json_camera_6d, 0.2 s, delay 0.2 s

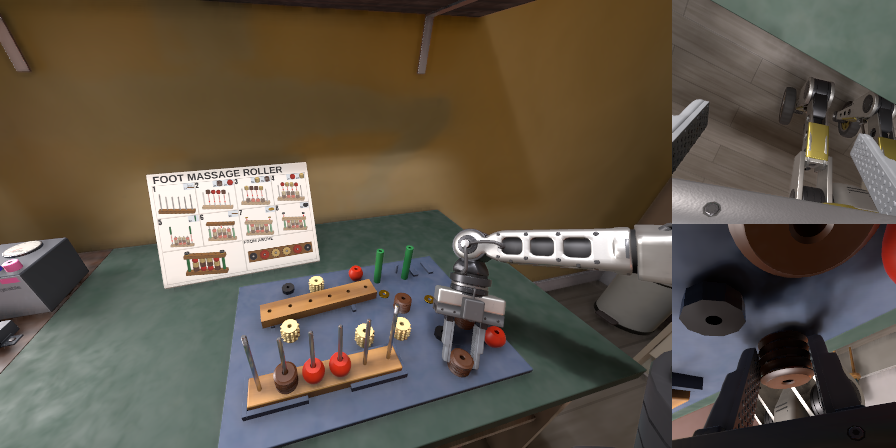R 232 248 456, -17 98 -8, 96 14 -25, 37. L -366 173 96, 0 86 51, 88 -24 41, 110. Base. Camera 1214, 0 -86 -51
{"right": {"position": [0.232, 0.248, 0.456], "rotation": [0.230, 0.114, 0.966, 0.959, 0.145, -0.245], "gripper": 0.037}, "left": {"position": [-0.366, 0.173, 0.096], "rotation": [-0.479, -0.447, 0.756, 0.878, -0.244, 0.412], "gripper": 0.110}, "base": [0.000, 0.000, 0.000]}

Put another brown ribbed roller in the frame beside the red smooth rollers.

{"right": {"position": [0.212, 0.199, 0.427], "rotation": [0.230, 0.114, 0.966, 0.958, 0.147, -0.246], "gripper": 0.031}, "left": {"position": [-0.366, 0.173, 0.096], "rotation": [-0.479, -0.447, 0.756, 0.878, -0.244, 0.412], "gripper": 0.110}, "base": [0.000, 0.000, 0.000]}
